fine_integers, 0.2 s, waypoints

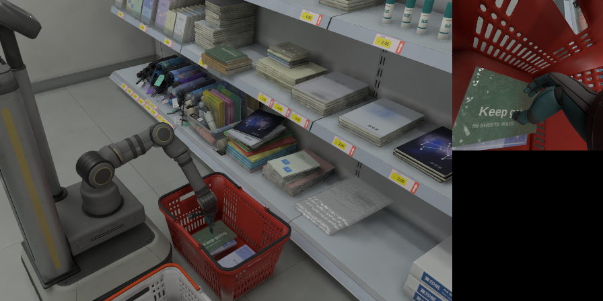R 453 -122 110, -1 -27 -96, 55 80 -23, 43, tips 13 13 104, 18 67 105, 4 69 105. Base. Camera -286 -1175 1378, 51 65 -56, 79 -61 0
45340,-12165,11018,8806,29149,-4039,4306,1316,1268,10448,1787,6746,10524,367,6921,10492,0,0,0

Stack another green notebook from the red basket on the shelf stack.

45280,-9483,11697,3567,30578,-4675,4572,1313,1029,10465,1787,6902,10523,367,6889,10490,-5,-24,0
